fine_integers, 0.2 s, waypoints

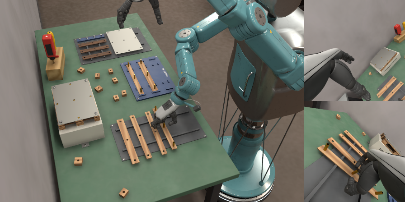R 516 133 15, 0 0 -100, 99 15 0, 22, tips 17 21 107, 17 73 107, 7 43 74. L 606 144 535, 7 0 -100, -100 0 -7, 96, tips 15 12 123, 21 -106 124, 4 -106 125. Base. Camera 732 961 1016, -14 -70 -70, -98 19 0
51602,13303,1535,-20475,-23793,45,2162,1688,2133,10684,1657,7254,10742,655,4336,7433,60582,14441,53483,-21815,21872,-736,9600,1519,1199,12309,2117,-10566,12424,409,-10620,12530,0,0,0

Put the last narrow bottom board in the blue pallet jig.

51701,13284,1035,-20477,-23791,38,1872,1688,2433,10584,1657,6954,10742,656,4338,7445,60593,14445,53471,-21817,21874,-733,9600,1519,1199,12309,2117,-10566,12424,409,-10620,12530,2,-1,0
